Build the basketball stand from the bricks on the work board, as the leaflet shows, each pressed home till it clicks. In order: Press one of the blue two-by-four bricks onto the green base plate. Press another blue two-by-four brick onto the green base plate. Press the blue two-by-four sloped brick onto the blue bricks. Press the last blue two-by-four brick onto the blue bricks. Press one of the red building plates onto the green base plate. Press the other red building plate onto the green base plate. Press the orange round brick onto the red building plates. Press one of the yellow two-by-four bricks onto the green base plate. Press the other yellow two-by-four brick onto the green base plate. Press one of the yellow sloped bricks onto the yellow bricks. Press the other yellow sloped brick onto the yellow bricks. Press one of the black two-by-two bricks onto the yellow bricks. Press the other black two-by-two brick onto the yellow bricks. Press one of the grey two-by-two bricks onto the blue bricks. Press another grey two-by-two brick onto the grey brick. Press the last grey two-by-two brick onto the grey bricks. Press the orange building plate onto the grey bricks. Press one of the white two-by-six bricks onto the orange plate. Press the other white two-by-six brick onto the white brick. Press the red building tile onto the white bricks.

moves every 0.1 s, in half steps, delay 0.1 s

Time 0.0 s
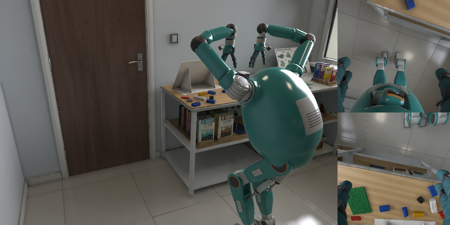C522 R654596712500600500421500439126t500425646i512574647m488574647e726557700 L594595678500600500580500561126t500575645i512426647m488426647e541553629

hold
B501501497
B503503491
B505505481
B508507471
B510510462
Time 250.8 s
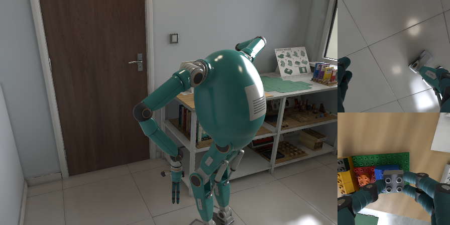C522 R646640809499600502434498575025t500479644i512521646m488521646e659566736 L509740549500600500508500600126t500575645i512426647m488426647e470619542

R511528509
R502520501
R502506499500500500500
hold
R500500500
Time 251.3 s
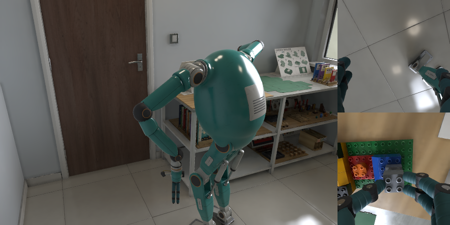C522 R650645812499600502432498574025t500479644i512521646m488521646e657572739 L509740549500600500508500600126t500575645i512426647m488426647e469619542

hold
hold
R498508501
R498514501
R498514501
R500510500
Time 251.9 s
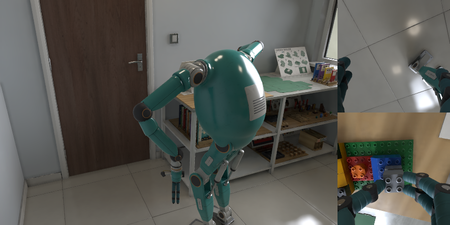C522 R650647812499600502432498574025t500479644i512521646m488521646e657573739 L509740549500600500508500600126t500575645i512426647m488426647e469619542

R500506500498500501500
hold
hold
R500506500
R500510500
R499514498
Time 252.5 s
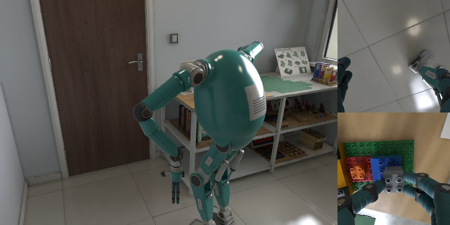C522 R650648812499600501432499574025t500479644i512521646m488521646e657574739 L509740549500600500508500600126t500575645i512426647m488426647e470619542

R499518498499500498500
R500522500
R499522498
hold
hold
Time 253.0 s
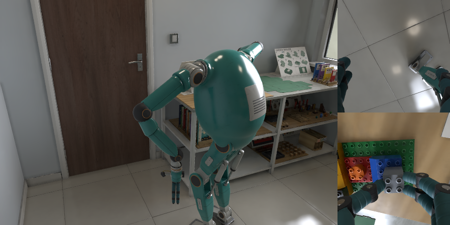C522 R650649812500600502433498574025t500479644i512521646m488521646e657574739 L509740549500600500508500600126t500575645i512426647m488426647e470619542

R500514500t500520492i500483494m500483494
R500508500t500507498i500494499m500494499
R500502500t500499500i500501500m500501500
R499498498t500498500i500502500m500502500
R499494498t500498500i500503500m500503500
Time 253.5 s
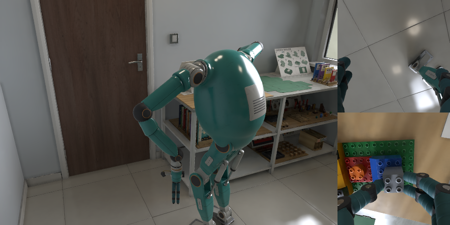C522 R650649812500600501432499574029t500477645i512522646m488522646e657574739 L509740549500600500508500600126t500575645i512426647m488426647e470619542

R500486500t500497500i500504500m500504500
R500468500500498500500t500493500i500506500m500507500
R500452494500494500500
R499440475500484500500t500496501i500504501
R497430457500476500500t500498501
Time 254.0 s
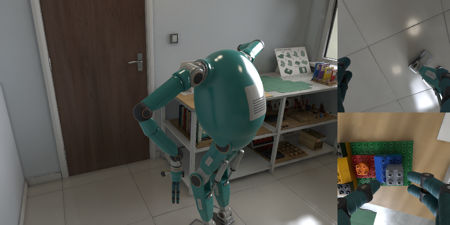C522 R650641811500600501430499571042t500470645i512529646m488530646e658571738 L509740549500600500508500600126t500575645i512426647m488426647e469619542

R497428442498472501500
R496428437498470501500e519416446
R495428435498468501500
R496430432498468501500
R498432430498468501500
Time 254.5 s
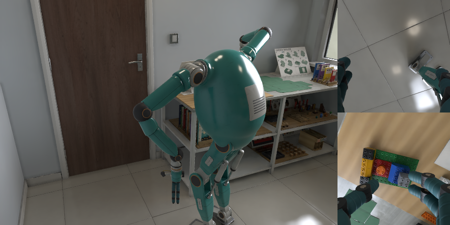C522 R649621794500600501413500549045t500468646i512531647m488531646e663548725 L509740549500600500508500600126t500575645i512426647m488426647e470619542

R494430431498468501500
R494430431496468501500
R496432432496468501500
R494432433498468501500e522476433
R494430433498468501500e535500437
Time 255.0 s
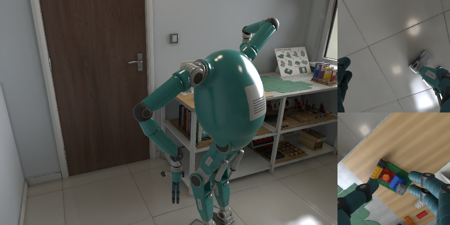C522 R648603775500600501402500520045t500468646i512531647m488531646e666533706 L509740549500600500508500600126t500575645i512426647m488426647e470619542

R497438440498472501500e539516451
R497448449498476501500e535524464
R497460461498482501500e529526477
R496472474498488501500e520524490
R498486488e510514497
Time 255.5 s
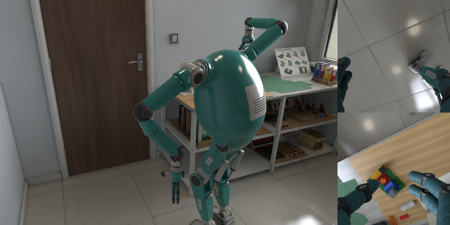C522 R647589760500600500400500498045t500468646i512531647m488531646e675536693 L509740549500600500508500600126t500575645i512426647m488426647e470619542

Re502504501
hold
hold
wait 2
B501501500
B503504499
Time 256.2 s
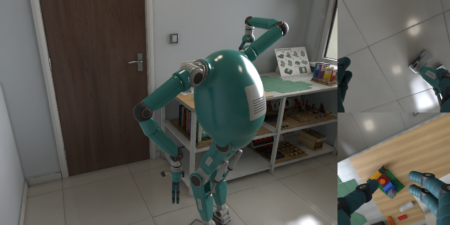C522 R646587759500600500400500497045t500468646i512531647m488531646e676538692 L509740549500600500508500600126t500575645i512426647m488426647e470619542

B507509498
B510513496
B513517495
B516521494
B519524494
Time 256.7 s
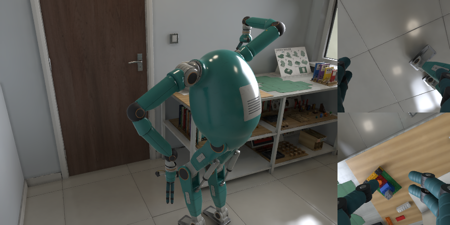C522 R640588757500600500400499498045t500468646i512531647m488531646e670538691 L500740549500600500509500600126t500575645i512426647m488426647e462619543

B521527493
B523530492
B526532491
B527534490
B528536490
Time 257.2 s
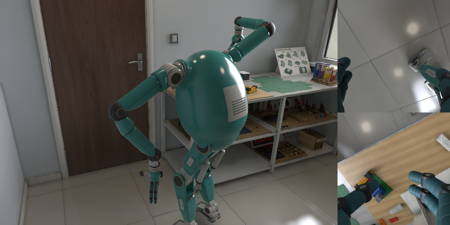C522 R624587753500600500400500501045t500468646i512531647m488531646e653538686 L478740549500600500512500599126t500575645i512426647m488426647e440619544

B529537490
B530538490
B529537490
R500500500 B529536490
B528535490
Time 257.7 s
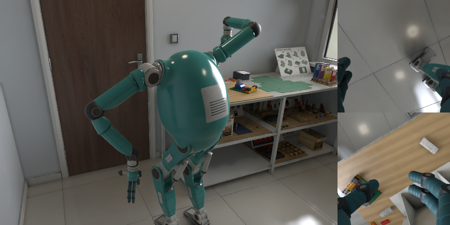C522 R603587749500600500400500505045t500468646i512531647m488531646e630538680 L449740551500600500516500599126t500575645i512426647m488426647e412619547

B526534490
B524532491
B523530492
B521527493
B518523494
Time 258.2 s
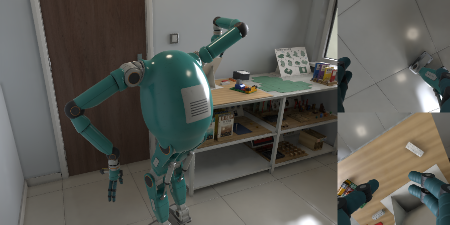C522 R585587745500600500400500508045t500468646i512531647m488531646e609538676 L425740553500600500519500598126t500575645i512426647m488426647e386619550

B515519495
B512515495
B509511496
B506508498
hold
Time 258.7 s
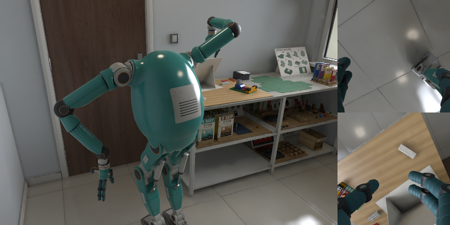C522 R576587744500600500401500510045t500468646i512531647m488531646e598538674 L412740554500600500521500598126t500575645i512426647m488426647e373619553

B505500500
B512497499
B522495498
B532494498
B540492497
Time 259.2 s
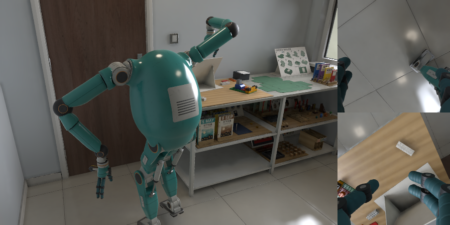C522 R574587749499600500401499510045t500468646i512531647m488531646e595538678 L409740560500600500521500598126t500575645i512426647m488426647e369619558

B547491497
B553489496
B558488496
B562487495
B565487495
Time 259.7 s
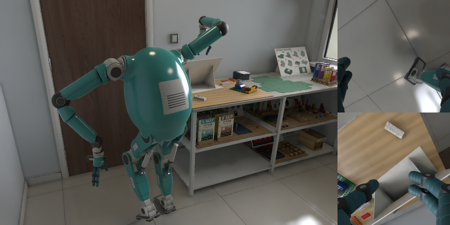C522 R563587775500600500401500512045t500468646i512531647m488531646e584538701 L396740588500600500523500597126t500575645i512426647m488426647e357619584

B567486495
B567486496
B564487496
B562487495
B558488495
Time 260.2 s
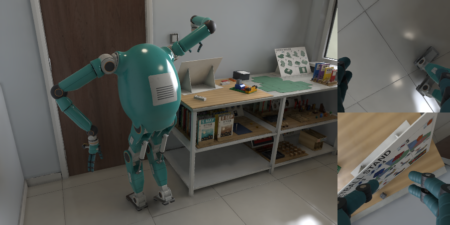C522 R550588807500600500401500513045t500468646i512531647m488531646e570538733 L380740623500600500524500597126t500575645i512426647m488426647e341619620

B553489496
B546491497
B539492497
B530494498
B521496499
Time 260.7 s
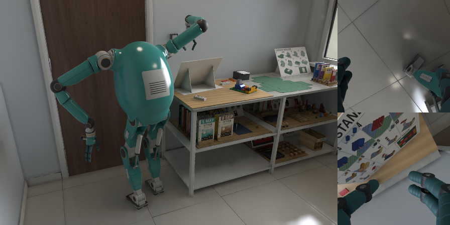C522 R541588830500600500401500515045t500468646i512531647m488531646e559538757 L368740649500600500526500597126t500575645i512426647m488426647e329619647

B512497499
hold
hold
hold
hold
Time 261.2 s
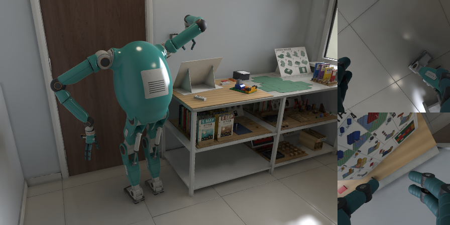C522 R540587834500600500401500515045t500468646i512531647m488531646e557538763 L367740653500600500526500597126t500575645i512426647m488426647e326619653

hold
hold
hold
hold
R508512506500496500500
R517528516500488500500
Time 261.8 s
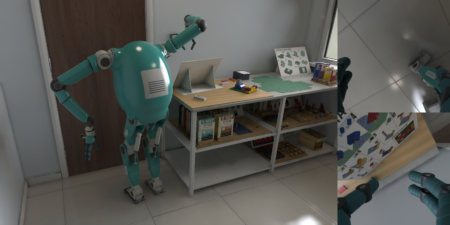C522 R540587834500600500401500515045t500468646i512531647m488531646e557538763 L367740653500600500526500597126t500575645i512426647m488426647e326619653

R528546525500482500500
R539560532500476500500
R547570538500470500500
R550576541500468500500
R553582545500466500500
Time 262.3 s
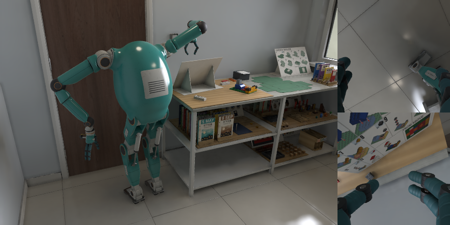C522 R549601841499600500400499496045t500468646i512531647m488531646e559542768 L367740653500600500526500597126t500575645i512426647m488426647e326619653

R553582545500466500500
R553580543501466498500
R553582543501466498500
R553582543500466500500
R553580545500468500500
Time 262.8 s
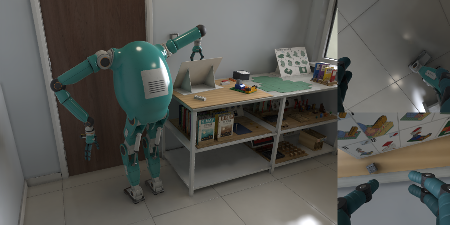C522 R564623853500600499406500465045t500468646i512531647m488531646e559549782 L367740653500600500526500597126t500575645i512426647m488426647e326619653

R551582543502468499500
R548584540502468499500
R541580533500470500500
R531570526500474500500
R517556514502484499500
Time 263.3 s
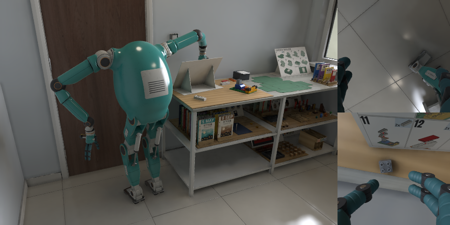C522 R577646865500600499421499439045t500468646i512531647m488531646e553560800 L367740653500600500526500597126t500575645i512426647m488426647e326619653

R507540502502494499500
R502520499
R500506500
R500500500
R500500500
R500502500
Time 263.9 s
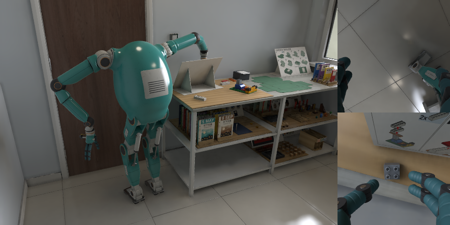C522 R579655866500600500426500433045t500468646i512531647m488531646e550564806 L367740653500600500526500597126t500575645i512426647m488426647e326619653

R504518501500502500500
R508534500500504500500
R506540498
R504538499
R499530498
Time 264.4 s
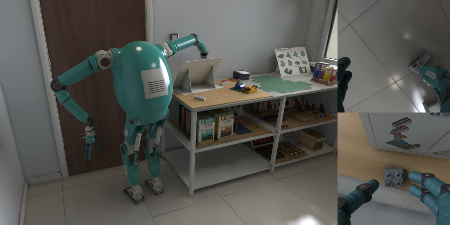C522 R581662867500600500424500434045t500468646i512531647m488531646e549568809 L367740653500600500526500597126t500575645i512426647m488426647e326619653

R499520498
hold
R500502500
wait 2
Rt500505500i500494500m500496501
R501498502
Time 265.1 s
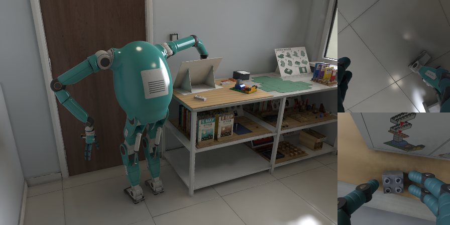C522 R581665866500600500425500434045t500468646i512530647m488530646e548570811 L367740653500600500526500597126t500575645i512426647m488426647e326619653

Rt500505500i500494500m500495500
R500500500t500505500i500494500m500494500
Rt500505500i500494500m500494500
Rt500505500i500494500m500495500
Rt500500499i500499500m500494500
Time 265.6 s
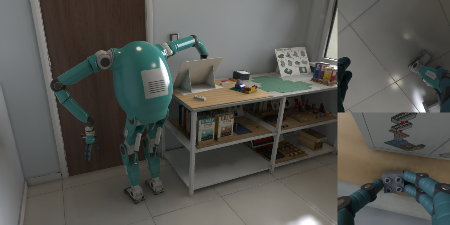C522 R581665867500600500425500434029t500476646i512522647m488523647e548570811 L367740653500600500526500597126t500575645i512426647m488426647e326619653

R500498500t500506498i500495498m500495498
R500490500t500518494i500486495m500488496
R500476500t500528488i500479492m500481492
R500456500500506500500t500530485i500477490m500479491
R500438500500512500500t500529486i500476490m500478491
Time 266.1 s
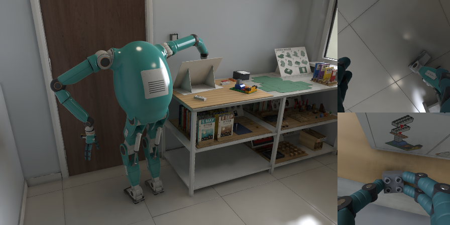C522 R581661866500600500424500435026t500478645i512521647m488521646e549569810 L367740653500600500526500597126t500575645i512426647m488426647e326619653

R503420497500520500500
R502406493500530500500m500477491
R502400491499534498500
R504400493499534498500
R502400493500532500500
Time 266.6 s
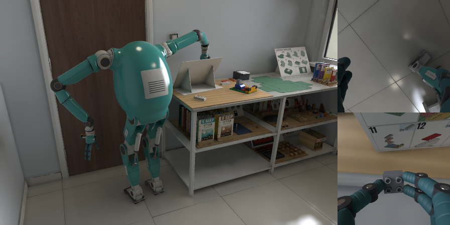C522 R581637865501600500411501455025t500478645i512521647m488521646e553559800 L367740653500600500526500597126t500575645i512426647m488426647e326619653

R502400493500532500500
R502400493500534500500
R504400493500534500500
R503402491500532500500
R502404491500532500500
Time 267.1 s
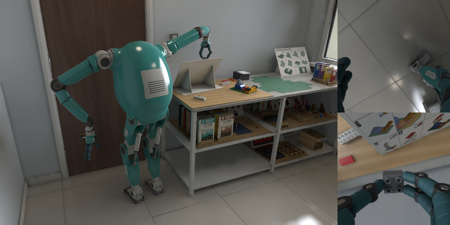C522 R582609862500600501401500485025t500478645i512521647m488521646e556553793 L367740653500600500526500597126t500575645i512426647m488426647e326619653

R502414493498530501500
R501428496498524501500
R499450498500518500500
R499468498500512500500
R502484499
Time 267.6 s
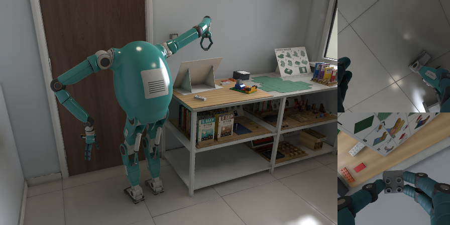C522 R582590860500600500400500508025t500479645i512521647m488521646e554551794 L367740653500600500526500597126t500575645i512426647m488426647e326619653

R500496500
hold
hold
hold
B497501502
B491503506
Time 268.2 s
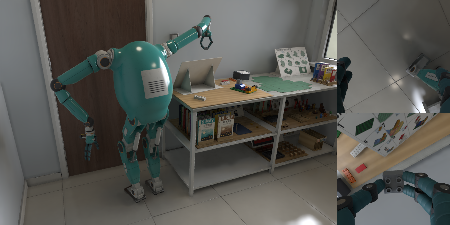C522 R582589860500600500400500509025t500479645i512521647m488521646e553552795 L367740653500600500526500597126t500575645i512426647m488426647e326619653

B484504512
B477506516
B471508520
B465509524
B460510528
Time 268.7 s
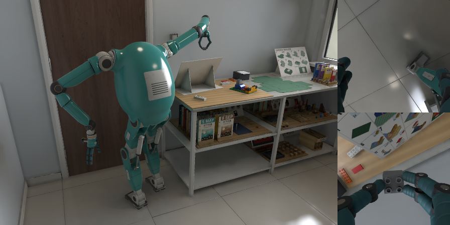C522 R578589856500600500400500503025t500479645i512521647m488521646e552552791 L374740637500600500520500598126t500575645i512426647m488426647e332619638

B455511532
B450512536
B446513539
B441514542
B438515544
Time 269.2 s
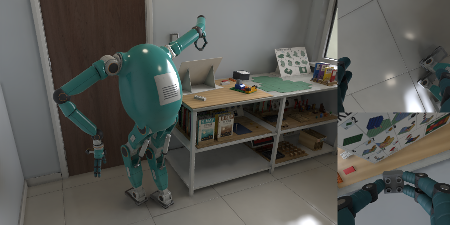C522 R567589847500600500401500490025t500479645i512521647m488521646e551552779 L395740602500600500507500600126t500575645i512426647m488426647e352619600

B436515545
B433516547
B431516549
B430516550
B430516550
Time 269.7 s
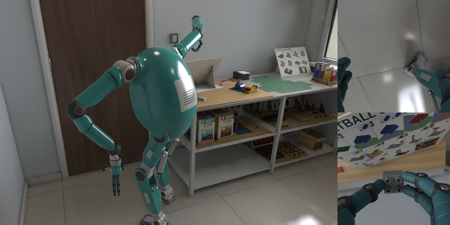C522 R556589831500600500404500472025t500479645i512521647m488521646e552552762 L430740559500600500489500599126t500575645i512426647m488426647e388619550

B431516549
B431516548
B433516547
B435516546
B437515545
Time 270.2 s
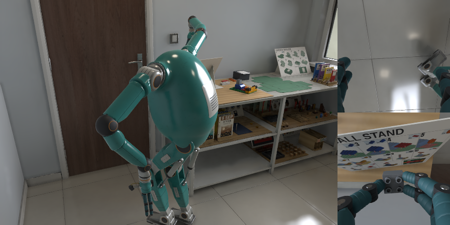C522 R548588813500600500411500455025t500479645i512521647m488521646e557552745 L474740523500600501471500596126t500575645i512426647m488426647e435619506

B440514543
B445513540
B449512536
B453512533
B459511529
